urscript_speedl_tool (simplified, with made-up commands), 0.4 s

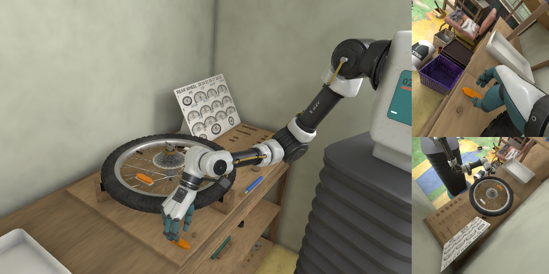R -49 637 636, -1 100 -1, -58 -1 -82, 33, tips 15 23 124, 24 71 126, 7 71 125, -10 40 66, -22 39 59. Base. Camera 1477, 2 45 89, 100 -4 0

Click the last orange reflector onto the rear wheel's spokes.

speedl(in_tool([-0.004, 0.001, 0.001, 0.00, 0.00, 0.00]), a=5)
rq_move(168)
set_thumb([0.000, 0.000, 0.000])
set_index([0.000, 0.000, 0.000])
set_middle([0.000, 0.000, 0.000])
set_ring([0.000, 0.000, 0.000])
set_little([0.000, 0.000, 0.000])
set_base([0.000, 0.000, 0.000])
